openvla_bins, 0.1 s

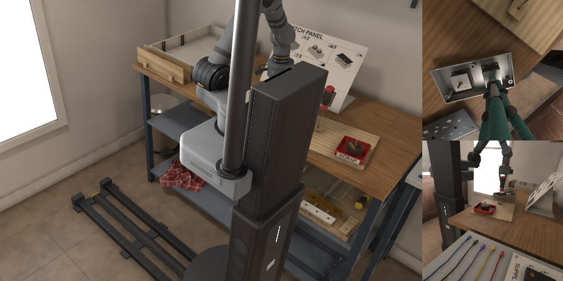R 274 -142 1561, 4 82 57, 67 40 -63, 4. Base. Camera 1745, 5 -80 -60

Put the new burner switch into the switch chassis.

126 127 129 128 128 128 0 128 128 128
